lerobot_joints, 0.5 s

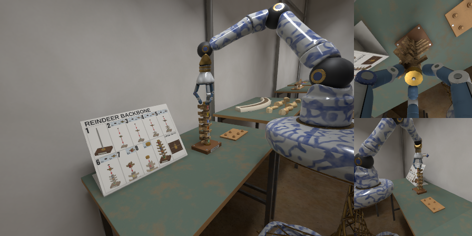R joints 27 39 63 98 -38 65 -163, 507 139 1026, 2 1 -100, -87 -49 -2, 35, tips 0 -25 147, 22 13 146, -22 13 147. Torso joints 568. Base. Camera -63 756 1168, 78 -58 -26, -61 -79 -8
{"j1.pos": 27.0, "j2.pos": 38.8, "j3.pos": 62.7, "j4.pos": 98.4, "j5.pos": -37.6, "j6.pos": 65.2, "j7.pos": -163.0, "grip.pos": 25, "thumb_x.pos": 0.0, "thumb_y.pos": -25.1, "thumb_z.pos": 147.0, "index_x.pos": 22.3, "index_y.pos": 12.8, "index_z.pos": 146.2, "middle_x.pos": -22.3, "middle_y.pos": 12.8, "middle_z.pos": 146.9, "t1.pos": 568.1, "forward.pos": 0.0, "left.pos": 0.0, "turn_left.pos": 0.0}

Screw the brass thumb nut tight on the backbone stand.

{"j1.pos": 25.0, "j2.pos": 36.1, "j3.pos": 58.3, "j4.pos": 98.8, "j5.pos": -33.7, "j6.pos": 62.9, "j7.pos": -146.0, "grip.pos": 8, "thumb_x.pos": 0.0, "thumb_y.pos": -15.9, "thumb_z.pos": 147.0, "index_x.pos": 16.1, "index_y.pos": 9.2, "index_z.pos": 147.0, "middle_x.pos": -15.4, "middle_y.pos": 8.6, "middle_z.pos": 147.0, "t1.pos": 568.1, "forward.pos": 0.0, "left.pos": 0.0, "turn_left.pos": 0.0}
